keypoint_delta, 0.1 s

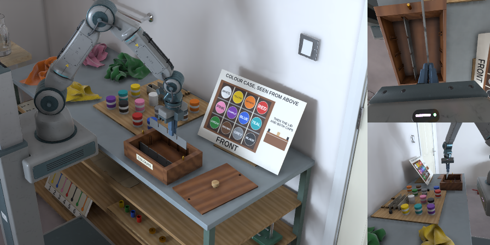R -42 1193 1854, -3 100 4, 74 -1 67, 2. Base. Camera 2108, 0 53 85, 100 0 0

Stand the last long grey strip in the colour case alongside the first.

R500510490503500503497500497 B500500500
